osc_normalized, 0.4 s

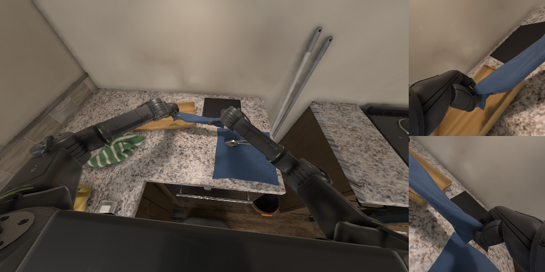R 594 -41 1014, 14 1 -99, 99 3 14, 0, tips 13 42 101, 19 50 106, 3 47 105, -10 41 103, -24 43 92. L 612 208 1015, 14 -1 -99, -99 4 -14, 0, tips 16 -43 100, 18 -55 106, 2 -52 106, -10 -46 102, -23 -48 92. Base. Head 6 54. Camera 127 8 1542, 58 6 -81, 10 -100 0

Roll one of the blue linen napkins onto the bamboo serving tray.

[0.001, 0.000, 0.000, 0.000, 0.000, 0.000, 1.00, 0.000, 0.000, 0.000, 0.000, 0.000, 0.000, 0.000, 0.000, 0.000, 0.000, 0.000, 0.000, 0.000, 0.000, 0.000, 0.000, 0.000, 0.000, 0.000, 0.000, 0.000, 1.00, 0.000, 0.000, 0.000, 0.000, 0.000, 0.000, 0.000, 0.000, 0.000, 0.000, 0.000, 0.000, 0.000, 0.000, 0.000, 0.016, 0.011, 0.053, 0.000, 0.000]
